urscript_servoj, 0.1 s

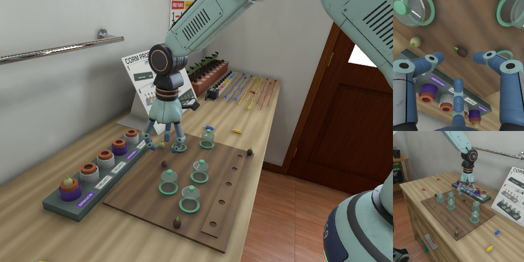R joints 9 41 88 1 44 -116, 542 -87 86, -1 0 -100, -29 96 0, 52, tips 0 -34 146, 30 17 147, -29 17 146. Torso joints 292. Base. Camera 279 454 481, 26 -83 -49, -93 -35 11
servoj([0.1533, 0.7232, 1.5396, 0.0193, 0.7686, -2.0300])
rq_move(162)
set_thumb([0.000, -0.034, 0.146])
set_index([0.030, 0.017, 0.147])
set_middle([-0.029, 0.017, 0.146])
set_torso([0.292])
set_base([0.000, 0.000, 0.0000])

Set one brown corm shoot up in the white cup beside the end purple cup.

servoj([0.1539, 0.7614, 1.5412, 0.0194, 0.7279, -2.1184])
set_base([0.000, 0.000, -0.0001])
